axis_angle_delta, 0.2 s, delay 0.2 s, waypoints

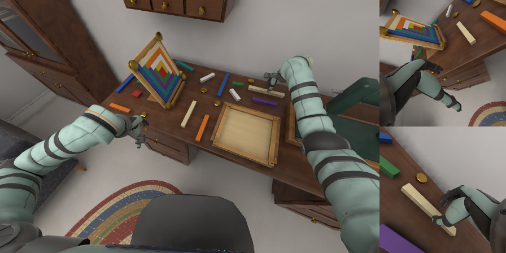R 714 -384 38, 0 0 -100, 95 -32 0, 32, tips 13 17 104, 20 62 105, 5 61 105. L 396 187 86, -12 1 -99, -99 0 12, 81, tips 13 10 103, 18 -89 104, 3 -90 105. Base. Head 3 46. Camera 187 -12 507, 51 5 -86, 5 -100 -2

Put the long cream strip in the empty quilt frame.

right position: 0.0 0.1 -0.5; gripper: 3.2; thumb: 0.0 0.0 0.0; index: 0.0 0.0 0.0; middle: 0.0 0.0 0.0
left position: 0.0 0.0 0.0; rotation: -0.69 -0.70 -0.18 0.2
base: 0.0 0.0 0.0
